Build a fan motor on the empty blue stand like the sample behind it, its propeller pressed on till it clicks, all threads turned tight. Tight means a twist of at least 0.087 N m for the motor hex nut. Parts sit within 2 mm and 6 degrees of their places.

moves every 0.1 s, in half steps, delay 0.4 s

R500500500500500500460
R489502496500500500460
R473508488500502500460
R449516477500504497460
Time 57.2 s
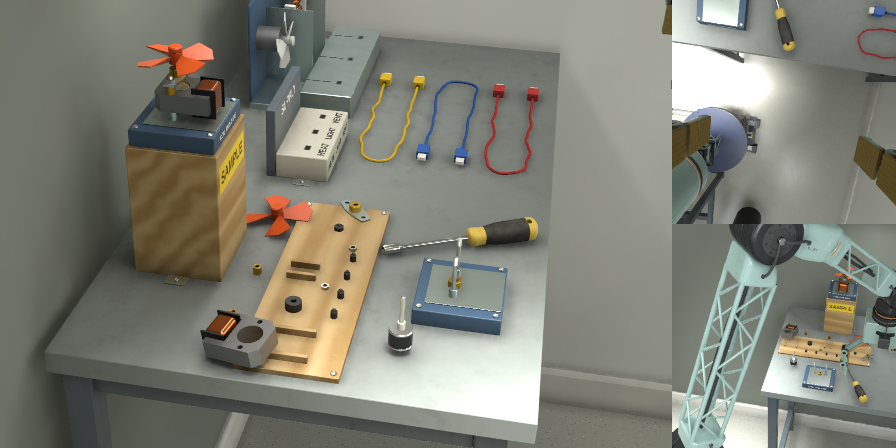C531 R615637586500600500519500598176e664487500

R429522464500504497460
R414526458499504498460
R410526456500504500467
R408526457500504500500
R409528455498504501500
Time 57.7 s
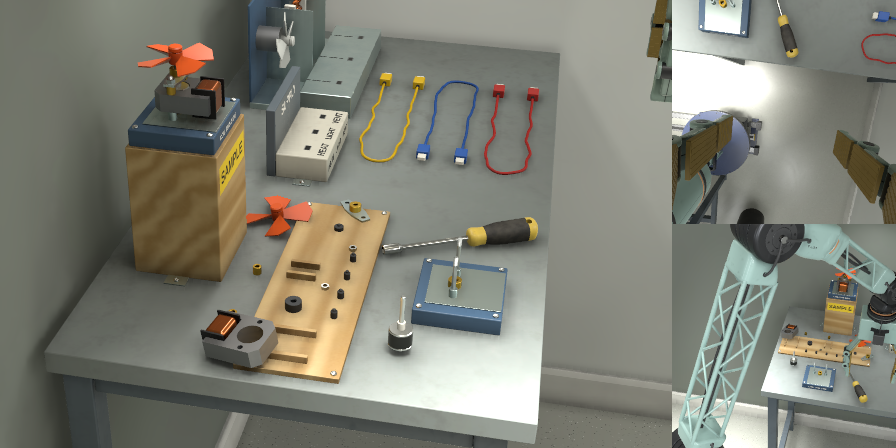C531 R605640581502600500521499598119e659488501

R409528455498504501500
R407528456498504501500
R406526454498506501500
R407528456
R407526456497504502500
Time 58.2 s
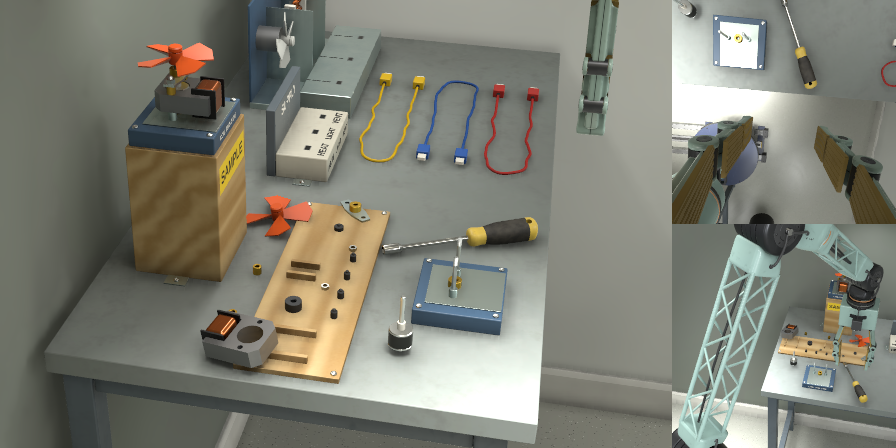C531 R581647570505600501525498597086e644492502

R409528455496506501500
R407528456498506501500
R407528456498504501500
R407528456498504501500
R408528457498504501500
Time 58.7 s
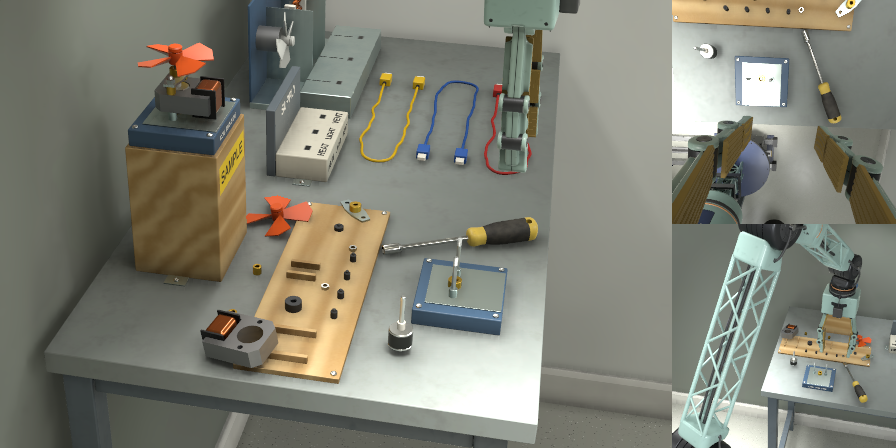C531 R556654558507600499530499595086e627499502

R407528456498504501500
R407526456498506501500
R407528456
R405528457500504503500
R407528456498506501500
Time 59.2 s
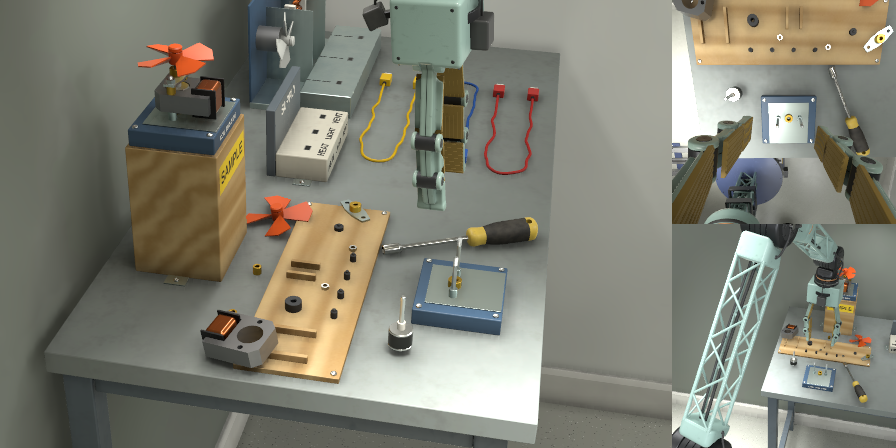C531 R532662546509600499534498594086e608509501

R407528456
R408528457497504502500
R407528456497506502500
R405530457498506501500
R405528457498504501500
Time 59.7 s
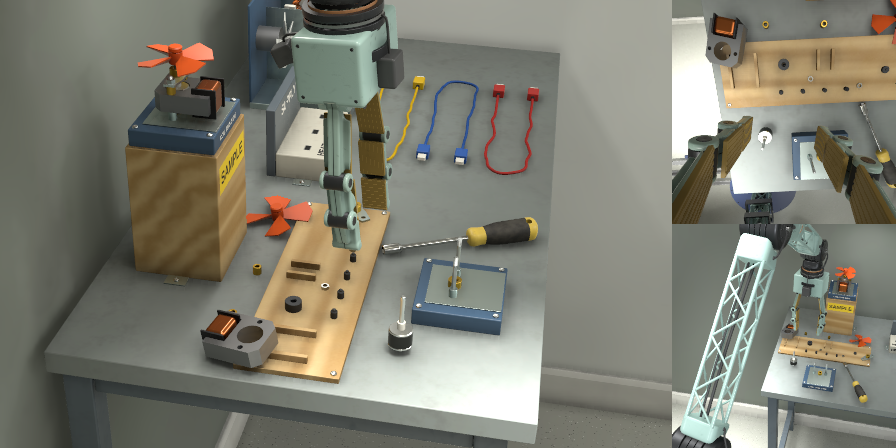C531 R507669535511599498538497593086e589521498

R415532460500504503500
R426544467500504503500
R452548477
R475546491
R496530501
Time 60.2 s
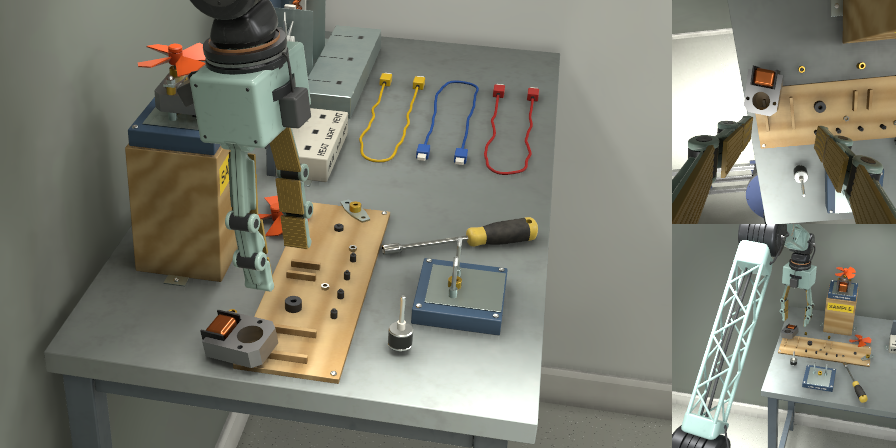C531 R483676523513599497542498591086e571537494

R501514502
hold
R501498502
hold
hold
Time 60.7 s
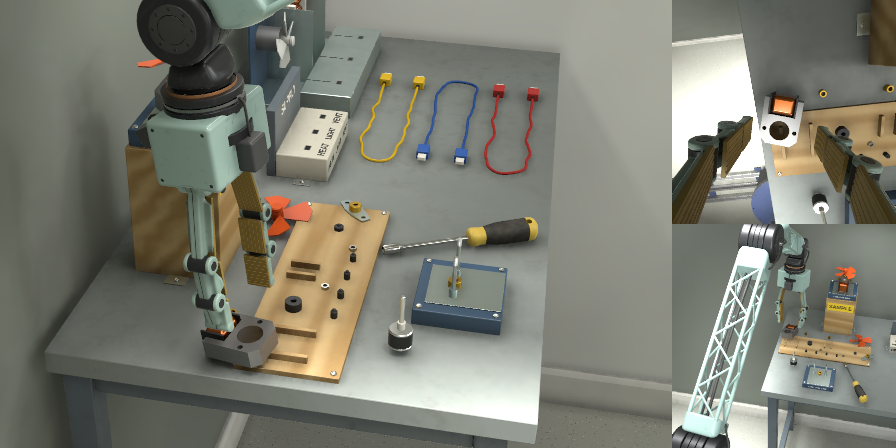C531 R476686520513599496543498590086e565545493

R500504497506502498492
R498512494513502497500
R498524491516500498500
R499530493514500499500
R499538496509500498500
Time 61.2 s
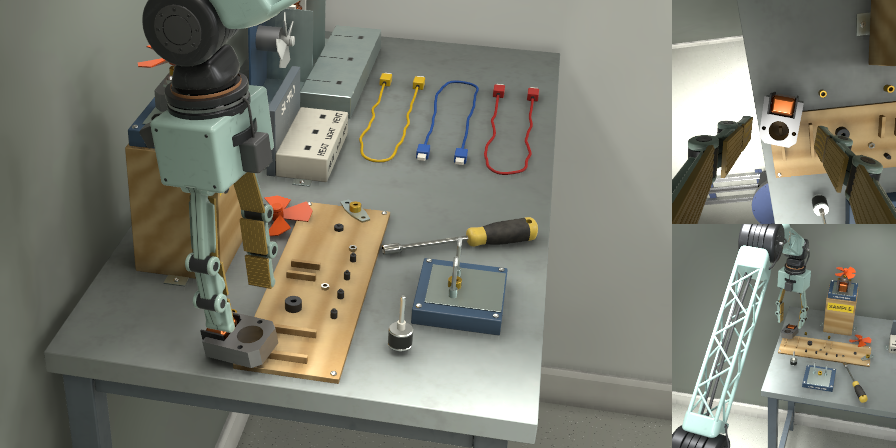C531 R476686520512599497543497590086e565545493

R499540498504500499500
R498538501
R500532500
R500520500
hold
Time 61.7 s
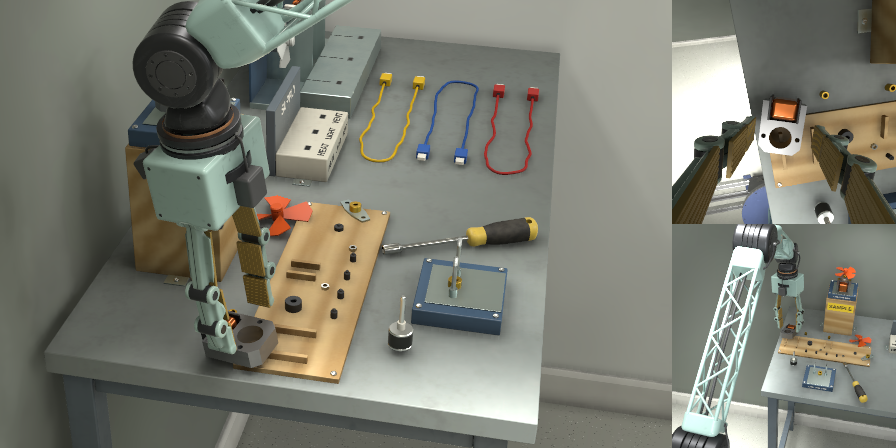C531 R476694519514599507544488589078e561548488

hold
hold
R500500500500500500460
R500500500500500500460
R500500500500500500460
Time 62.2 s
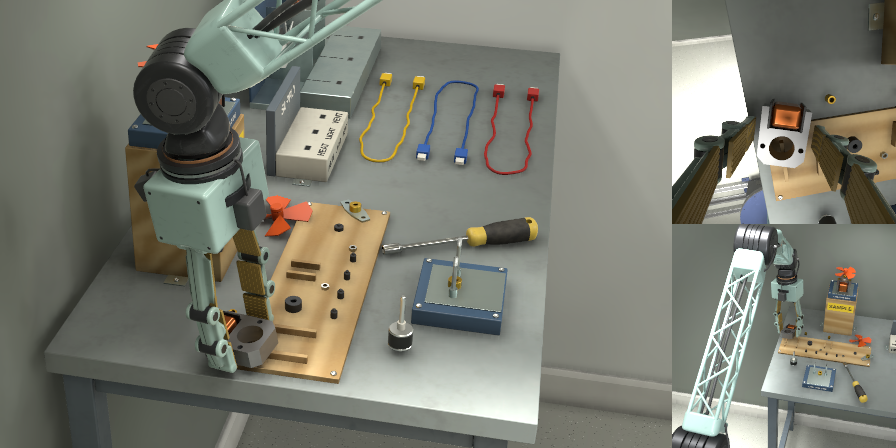C531 R476699519514599507544488589078e560550488

hold
R500500500500500500460
R500500500500500500490
R500500500500500500490
R500500500500500500490
hold
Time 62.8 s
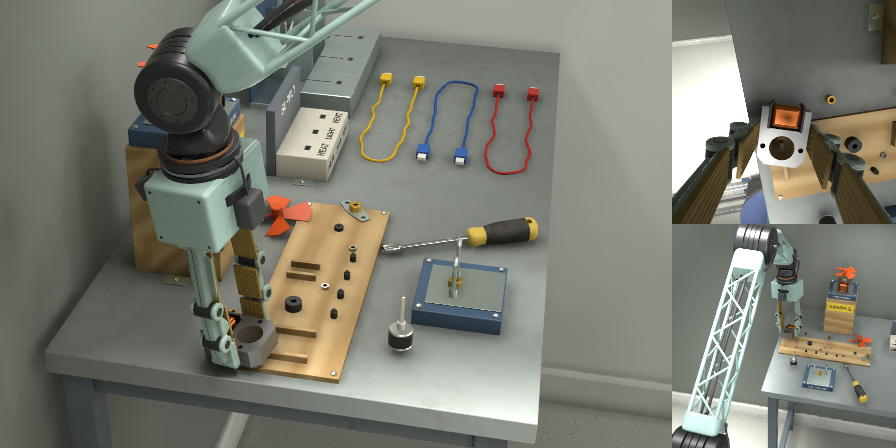C531 R476699519514599507544488589059e560550488

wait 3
R500480500
R503460500500504500500
R518444506500522503500
R535444516500542503500
R554456524497558502500
R561470526497568502500
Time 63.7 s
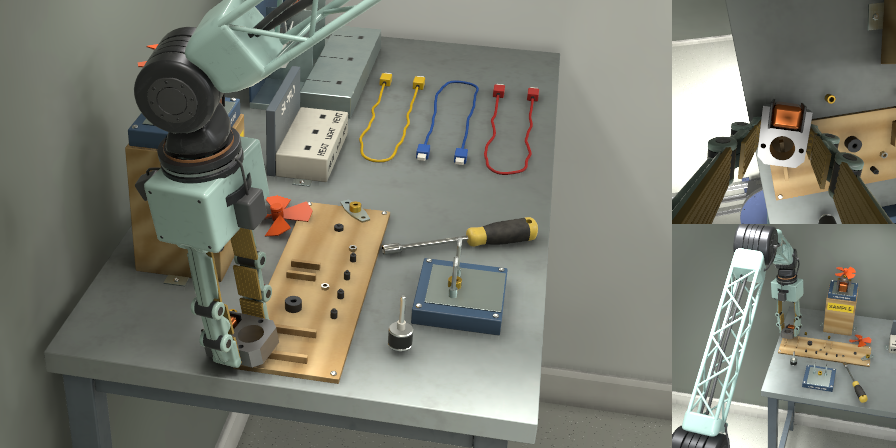C531 R476697519514599507544488589059e561548488

R563480529498572501500
R565480528500574500500
R565480528501572502500
R563478529501572502500
R564478526501572502500
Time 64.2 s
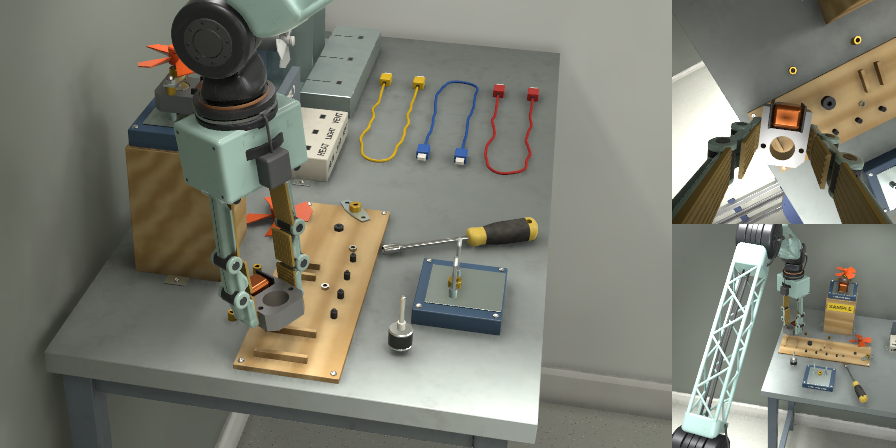C531 R488687524512599500580491559059e573536494

R562480528501572502500
R562480528503572500500
R563478529503570500500
R563478529503570500500
R564480526503572498500
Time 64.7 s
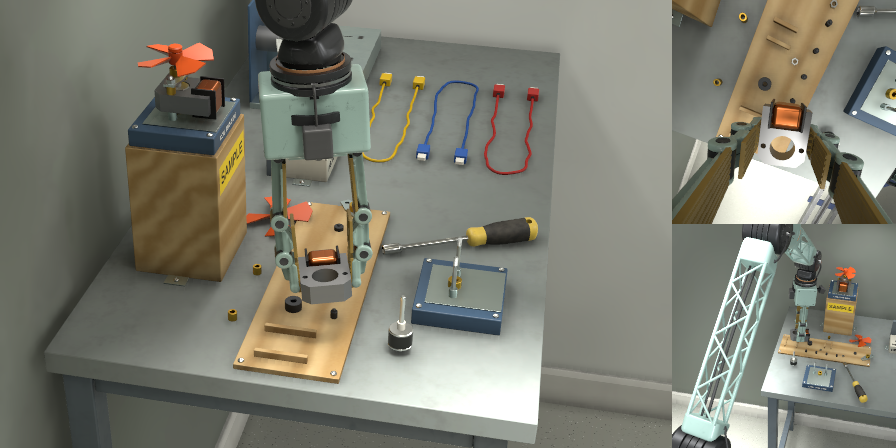C531 R505682531506600494600494495059e587524500

R564480526503572498500
R562480528503572498500
R565480528503570498500
R562480528505570496500
R562480528503572495500
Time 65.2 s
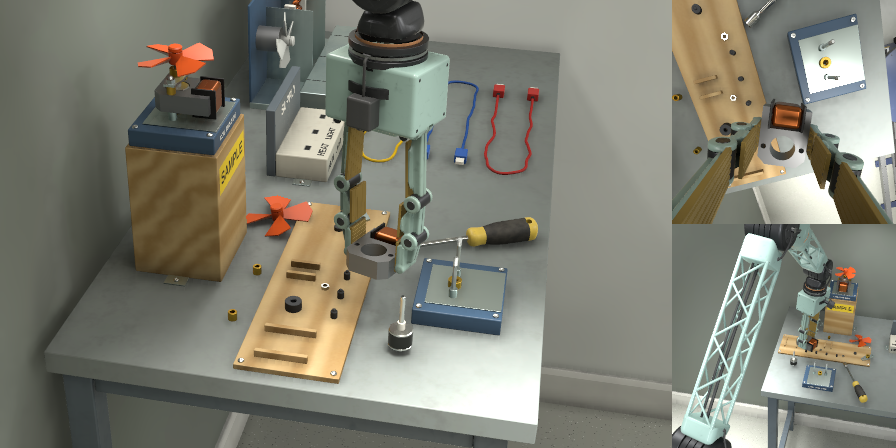C531 R521678538500600494575496434059e601514502

R562480528503572495500
R558486526503566495500
R551492523503558495500
R534514514502538496500
R515530506502516496500
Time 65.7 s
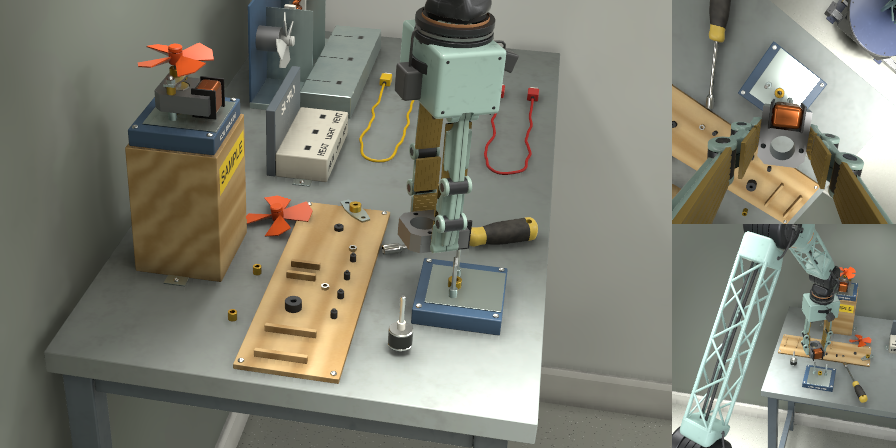C531 R538673545498600498517498402059e614506503

R501536502500504497500
R500524500
R500512500
hold
hold
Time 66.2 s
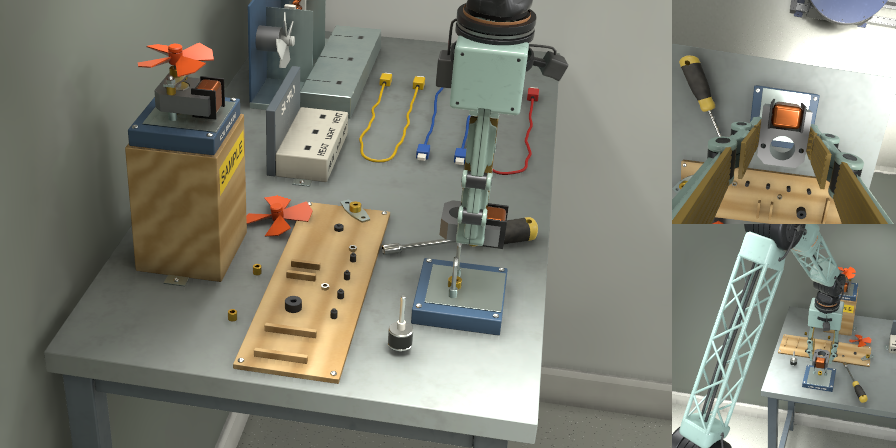C531 R548677549499600500481500402059e615506505

hold
R500500500502500499500
R500504500
R500508500
R501508502
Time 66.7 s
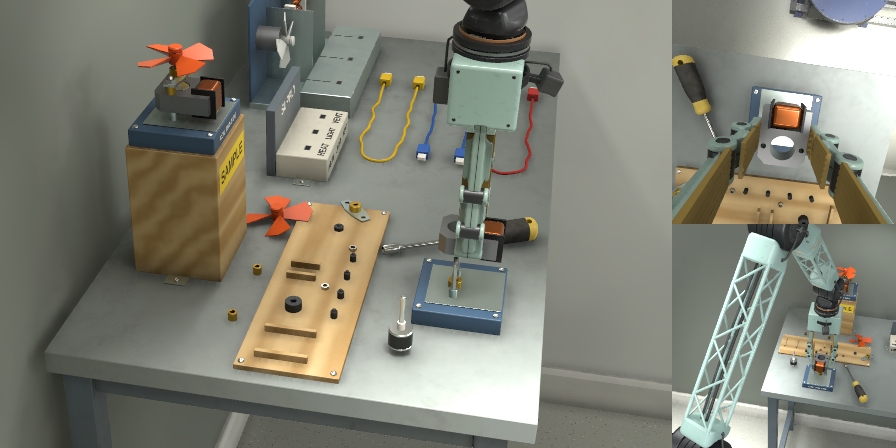C531 R548679549500600500481500402059e614507506

hold
hold
hold
R500508500
R500518500
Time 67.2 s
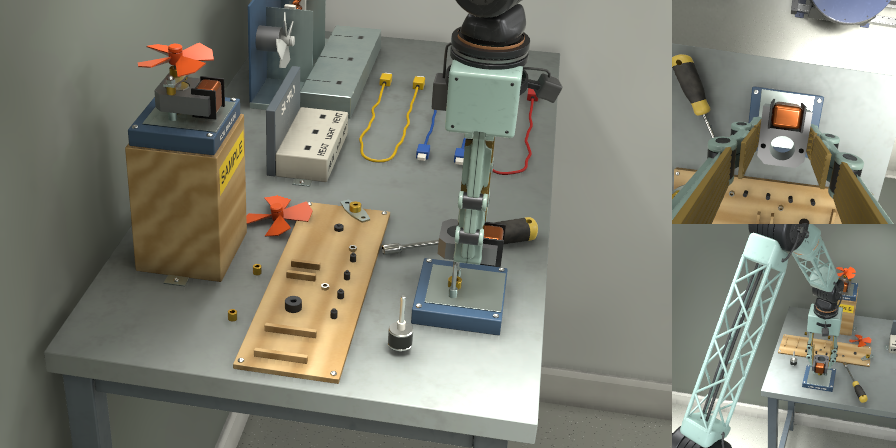C531 R548682550500600500481500402059e612508507

R500524500
R500524500
R500522500499500498500
R500524500
R500522500
R500524500501500502513
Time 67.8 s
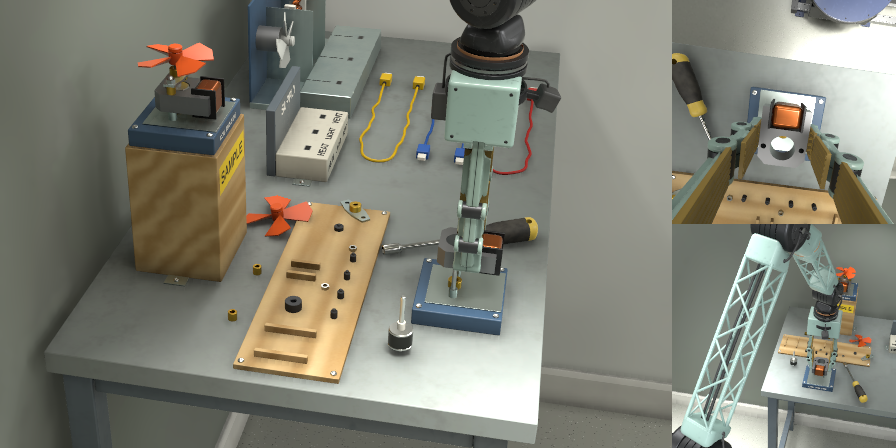C531 R548686550500600500481500402059e610510508

R500512500
R500502500
hold
R500500500
hold
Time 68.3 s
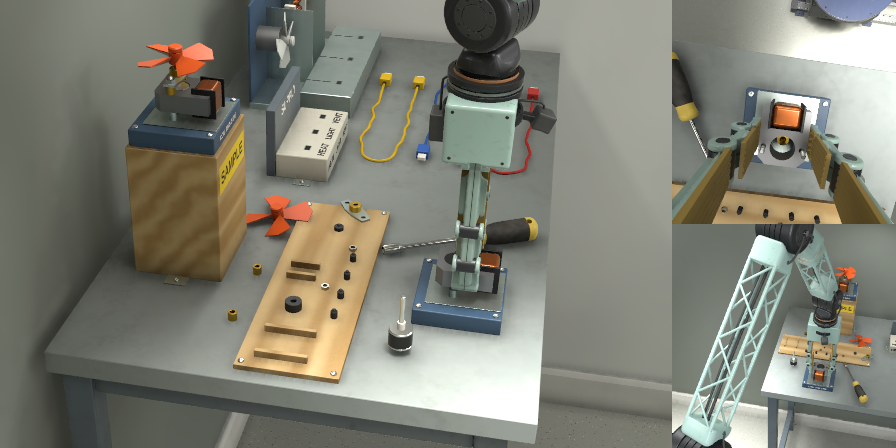C531 R548693549500600500481500402062e606513511

hold
hold
R500482500
R500462500
R500440500
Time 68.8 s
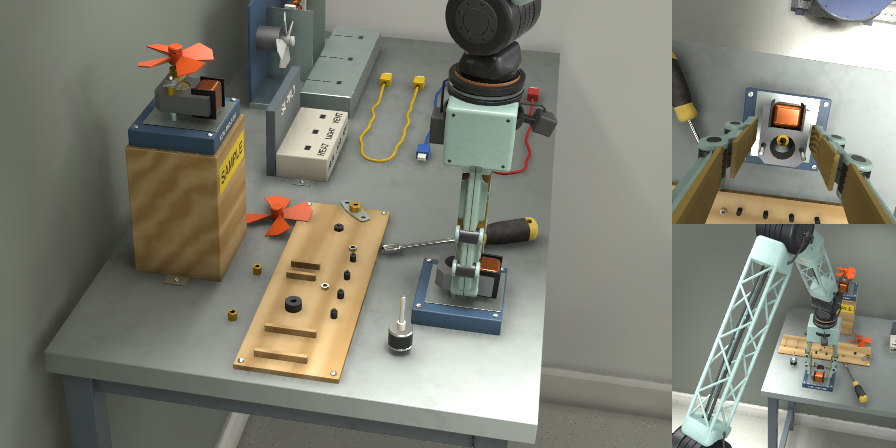C531 R548693550500600500481500402072e607513510

R493434501
R465446507498494504500
R433472515495488509500
R410498522495486514500
R403510522495486517460
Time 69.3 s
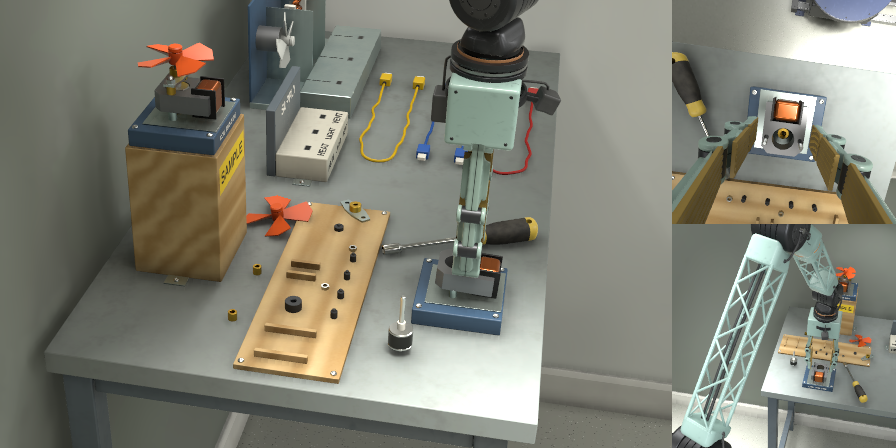C531 R547682550500600500481500402072e612508506

R400514522496484518500
R399516523498484520500
R398516522499484521500
R399514523500484523500
R399516523500484523500
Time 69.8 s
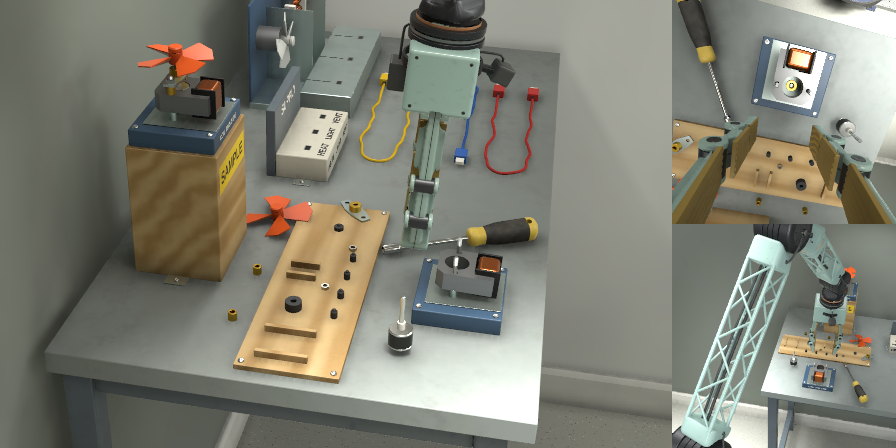C531 R525679555489599496493495400065e606514511

R399516523503484523500
R398516522503484523500
R400518522503486523500
R412526521504488522500
R428538515505490519500
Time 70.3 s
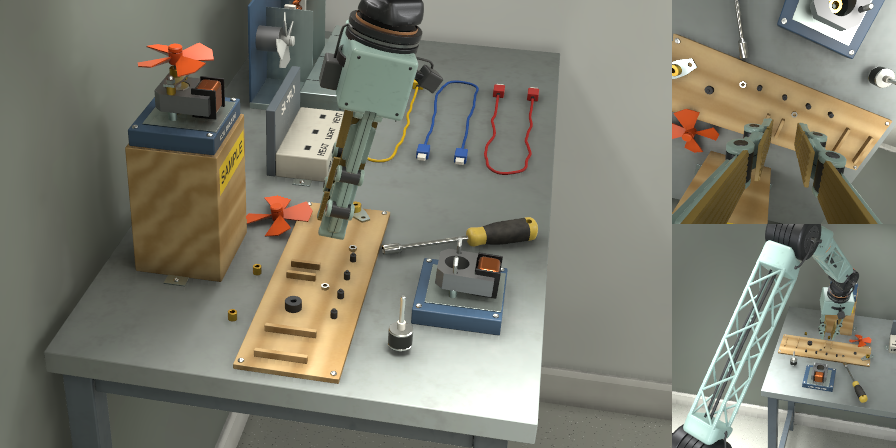C531 R499683561475597493509495401032e595525517

R458542508503494513500
R484540502502498509500
R497526500
hold
hold
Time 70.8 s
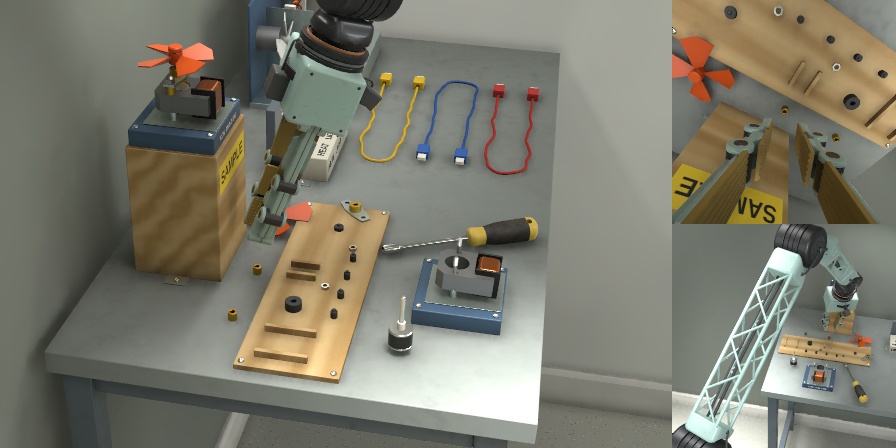C531 R479690565464593492520499402032e586536523

hold
R500510497500490500488
R500520497500482500500
R499532498500482500500
R499534498500486500500
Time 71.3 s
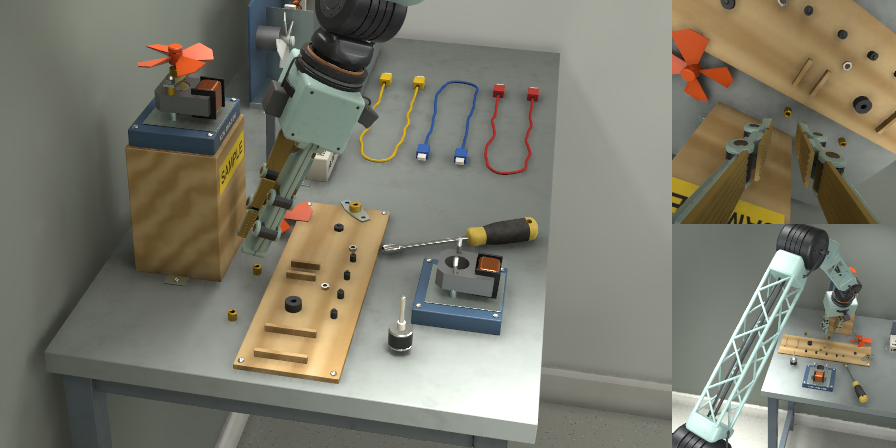C531 R478693566462592492520500402032e585537523

R499532498500492500500
R500526500
R502514499
hold
hold
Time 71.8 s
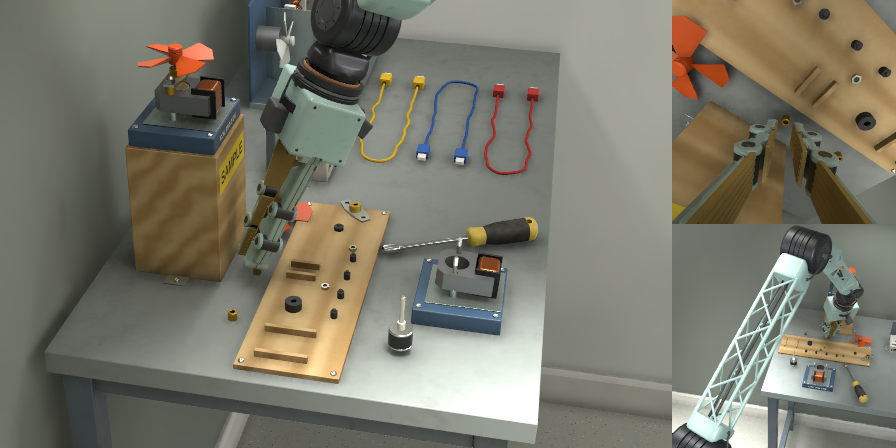C531 R478700565463592488532500405020e582543527

hold
R500500500500500500480
hold
hold
hold
hold
